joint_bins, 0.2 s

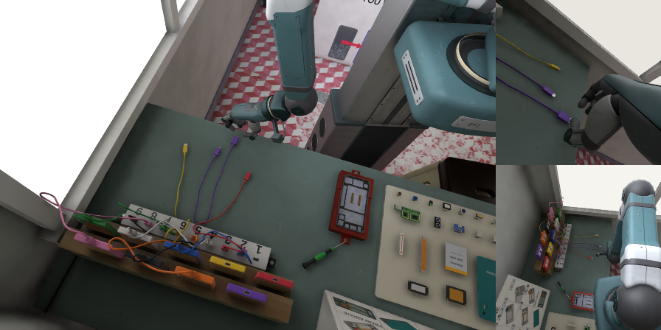R joints 108 78 119 -60 9, -46 -393 835, 5 -13 -99, -42 -90 10, 13, tips 17 28 106, 17 66 108, 6 44 74. Torso joints 863. Base. Camera 437 -427 1599, -45 7 -89, 1 100 7

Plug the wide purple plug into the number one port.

124 133 120 132 126 35 128 128 128 128 128 128 128 128 128 128 128 128 128
